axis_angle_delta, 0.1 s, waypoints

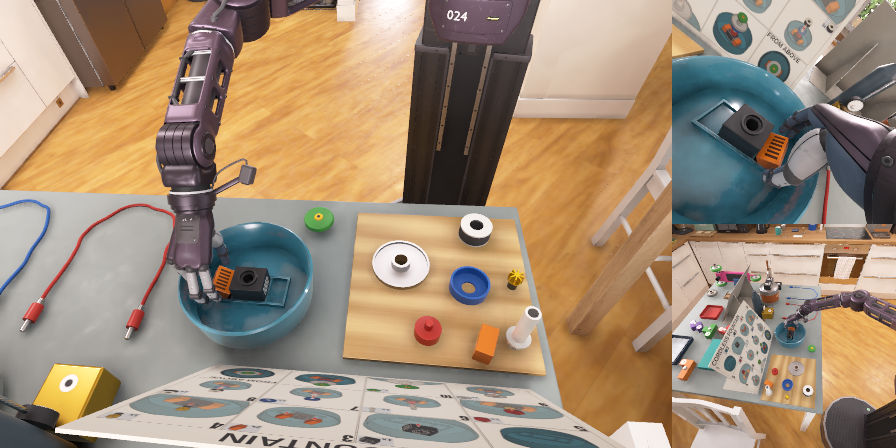R 654 -287 899, -2 7 -100, 98 20 0, 54, tips 13 6 105, 20 72 106, 5 72 105, -8 34 56, -18 33 50. Base. Camera 922 28 1433, -60 -25 -76, -32 95 -6

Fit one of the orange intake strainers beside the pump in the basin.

position: -0.1 0.0 -0.5; rotation: -0.58 -0.20 0.79 0.9; gripper: 5.4; thumb: 0.0 0.0 0.0; index: 0.0 0.0 0.0; middle: 0.0 0.0 0.0; ring: 0.0 0.0 0.0; little: 0.0 0.0 0.0
base: 0.0 0.0 0.0
